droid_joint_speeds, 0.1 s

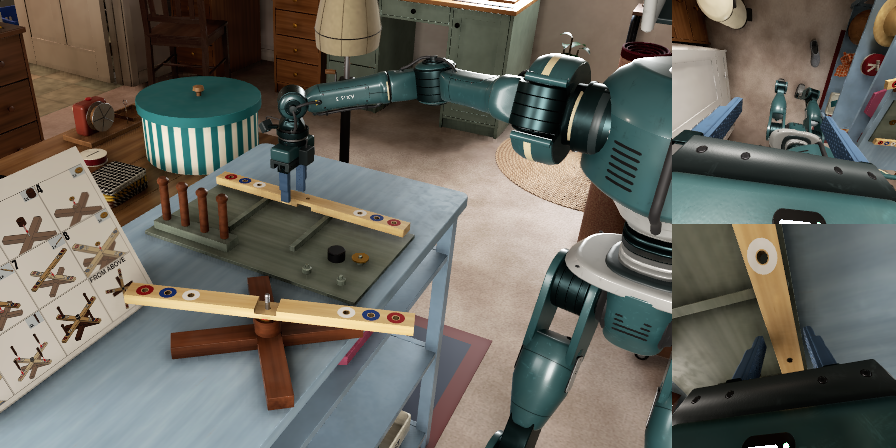R joints 106 123 -110 71 -96 81 -147, 81 -739 897, 0 0 -100, -99 -11 0, 53. L joints 152 41 -110 110 140 -98 64, 316 157 1264, 0 0 -100, 0 -100 0, 110. Torso joints 428. Base. Camera 1158 112 1604, -72 -49 -50, -57 82 2

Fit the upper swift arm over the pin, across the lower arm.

[0.02, -0.01, -0.10, -0.03, 0.02, -0.08, -0.01, 0.51, 0.00, 0.00, 0.00, 0.00, 0.00, 0.00, 0.00, 0.00, 0.000, 0.000, 0.000, 0.00]
